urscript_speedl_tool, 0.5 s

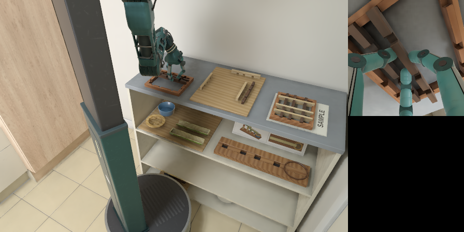R -21 716 1194, -6 100 -6, -100 -6 -1, 24, tips 0 -24 152, 11 7 154, -20 12 152. Base. Camera 756, -1 64 77, 100 2 0

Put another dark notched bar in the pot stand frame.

speedl(in_tool([-0.001, 0.000, 0.016, 0.06, 0.02, 0.01]), a=5)
rq_move(240)
set_thumb([0.000, 0.000, 0.000])
set_index([0.000, 0.000, 0.000])
set_middle([0.000, 0.000, 0.000])
set_base([0.000, 0.000, 0.000])
